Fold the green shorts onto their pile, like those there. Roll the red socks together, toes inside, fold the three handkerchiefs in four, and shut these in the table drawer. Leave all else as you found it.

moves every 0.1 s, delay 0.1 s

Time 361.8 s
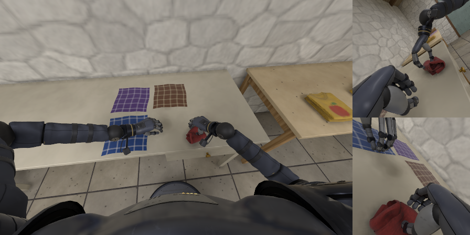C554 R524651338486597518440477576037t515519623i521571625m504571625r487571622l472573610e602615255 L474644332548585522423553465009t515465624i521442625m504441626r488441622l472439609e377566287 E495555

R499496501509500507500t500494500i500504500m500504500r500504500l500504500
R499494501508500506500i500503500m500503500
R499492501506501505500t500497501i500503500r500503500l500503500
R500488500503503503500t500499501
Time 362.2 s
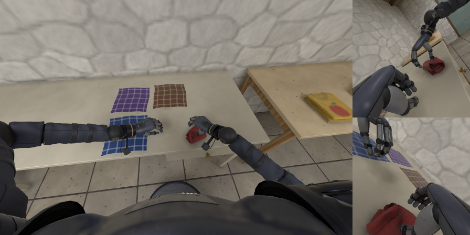C554 R523648339478593529443464573047t515513624i521575625m504575625r487576622l472578610e603615250 L474644332548585522423553465009t515465624i521442625m504441626r488441622l472439609e377566287 E495555

R501483499501505501500t500502501m500501500
R502481500500507499500t500504500
R502481500499508499500t500504500r500499500
R502481500497509498500t500505500i500497500m500498500r500493500l500493500
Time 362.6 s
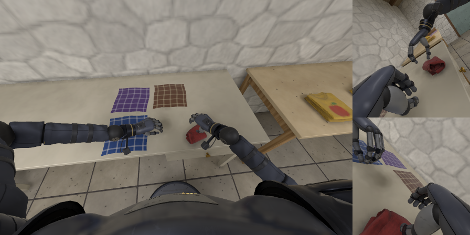C554 R524640339480593531450463578045t515516624i521576625m504576625r487577622l472579610e599618247 L474644332548585522423553465009t515465624i521442625m504441626r488441622l472439609e377566287 E495555

R502481501495510497500t500502500i500499500m500499500r500499500l500499500
R501482502493512496500t500504500i500498500m500498500
R501484502491512496500t500501500i500501500m501500500
R501490501494508497500t500499500
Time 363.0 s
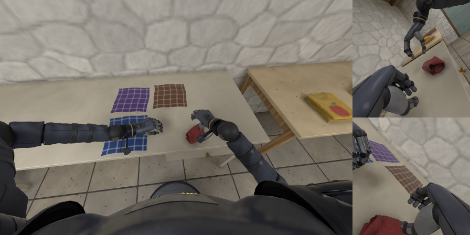C554 R525633339490597524463474589039t515520624i521574625m504574625r487575622l472577610e590622252 L474644332548585522423553465009t515465624i521442625m504441626r488441622l472439609e377566287 E495555

Rt500499500m500501500
Rt500499500
R500500499
B500500501
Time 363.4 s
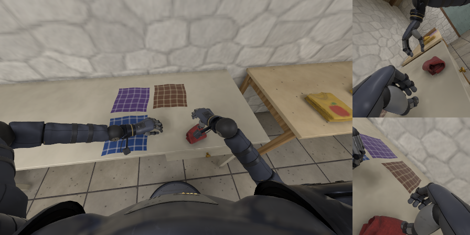C554 R526632339492597523465476590042t515519624i521575625m504575625r487576622l472578610e589623253 L474644332548585522423553465009t515465624i521442625m504441626r488441622l472439609e377566287 E495555

B500500510
B500500527
L499500500 B500500545
R498499500 B500500557
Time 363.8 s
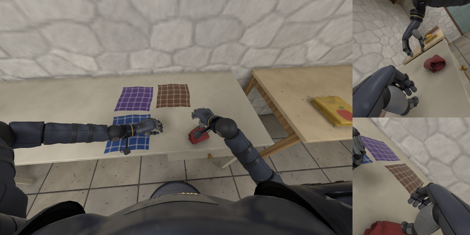C554 R525632339491597523465476590042t515519624i521575625m504575625r487576622l472578610e589623253 L474644332548585522423553465009t515465624i521442625m504441626r488441622l472439609e377566286 E495555

L498500499 B500500561
B500500557
B500500546
B500500530
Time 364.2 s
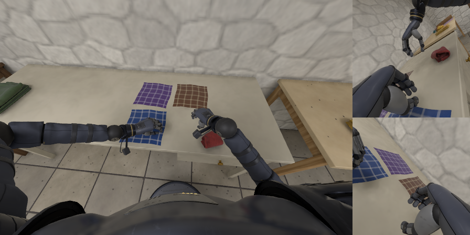C554 R525632339492597522465476590042t515519624i521575625m504575625r487576622l472578610e589623253 L474644332548585522423553465009t515465624i521442625m504441626r488441622l472439609e377566286 E495555

hold
R502500500 L502500501
hold
hold
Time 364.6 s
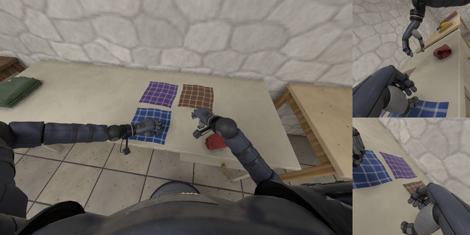C554 R525632339492597522465476590042t515519624i521575625m504575625r487576622l472578610e589623253 L474644332548585522423553465009t515465624i521442625m504441626r488441622l472439609e377566287 E495555

hold
hold
R490500496500501500500t500499500 L488500498500498500500t500502500i500498500m500498500r500498500l500498500
R480500491501501500500i500501500m500501500r500501500l500501500 L477500497499495501500t500504500i500496500m500496500r500496500l500496500
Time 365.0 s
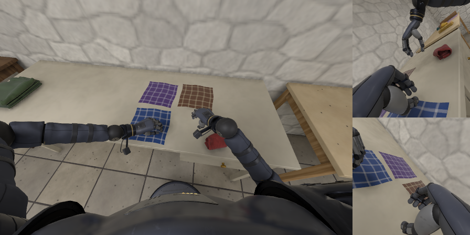C554 R525632339492597523465476591042t515519624i521575625m504575625r487576622l472578610e589623253 L473644332548585522423553465009t515465624i521442625m504441626r488441622l472439609e377566287 E495555

R474500489501501500500t500499500 L472500496499494501500i500497500m500497500
R474501489501502500500t500498500i500502500m500502500r501502500l500502500 L472500496499494501500t500504500i500496500m500496500r500496500l500496500
R475501490501502501500 L472500497499493501500
R476502490501502501500t500498500i500502500m500502500r500502500l500502500 L473500497499493502500t500504500i500496500m500496500r500496500l500496500
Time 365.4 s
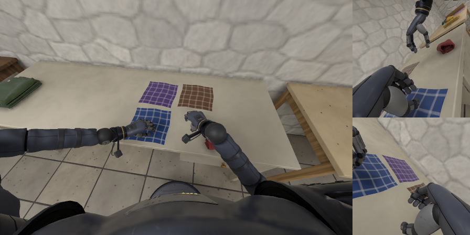C554 R513632335492597524468474591045t515517624i521577625m504577625r488577622l472579610e578628251 L460644331544586525426551456019t515470624i521436625m504436625r488436622l472434609e370564276 E495555

R477502490501502500500i500501500m500501500 L473500496498493502500
R476503489501502500500t500498500i500501500m500501500r500502500l500502500 L473501497498493501500t500504500i500496500m500496500r500496500l500496500
R475503489501502500500i500501500m500501500 L472501497499493501500i500497500r500497500l500497500e491493482
R476504490501502500500t500498500i500502500m500502500r500502500e486503499 L472502497499492502500t500504500i500496500m500496500r500496500l500496500e492494481
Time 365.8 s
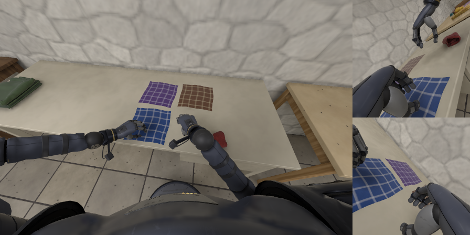C554 R502633330492596526470473592049t515515624i521578625m504578625r488579622l472581610e568631248 L447645329540588528430548447028t515474624i521432625m504432625r488431622l472430609e365562268 E495555

R476505490501502501500e494501505 L473501497498491502500t500504500i500496500m500496500r500496500l500496500
R477505490502502501500t500498500i500502500m500502500r500502500l500502500e495501507 L474502496498491502500t501504500i500496500m500496500r500496500l500496500
R477505490e494501508 L475502497498491502500t501505500i500496500m500496500r500496500l500495500
R477507490501502500500t500498500i500502500m500502500r500502500l501502500e492500508 L477503497498491502500i500496500m500496500r500496500
